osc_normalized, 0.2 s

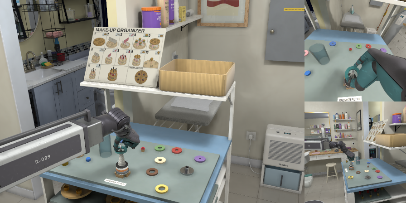R 672 -61 146, 2 46 -89, 94 -32 -14, 19, tips 17 18 122, 15 71 123, 7 33 70, -8 28 64, -17 31 56. Base. Camera -277 -718 775, 83 44 -35, 46 -89 -4

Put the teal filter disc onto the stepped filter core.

[0.000, 0.000, 0.000, 0.000, 0.000, 0.000, 0.92, -0.003, -0.007, 0.004, 0.000, 0.000, 0.000, 0.000, 0.000, 0.000, 0.000, 0.000, 0.000, 0.000, 0.000, 0.000, 0.000, 0.000, 0.000]
